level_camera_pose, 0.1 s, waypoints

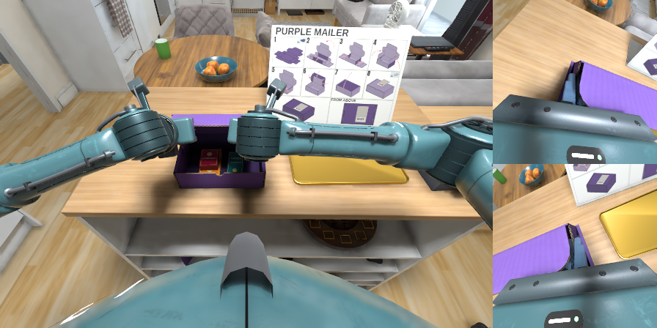R 29 350 406, 6 63 77, 99 8 -14, 2. L -164 349 404, -8 64 77, 99 -5 15, 2. Base. Head 0 49. Camera 1365, 0 75 66, 100 0 0
R507588351506563577599508486002 L459587351492564577599495515002 B500500500 E500500

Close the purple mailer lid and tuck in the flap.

R507600344503523597600507495000 L459600344496524597600496506000 E501500
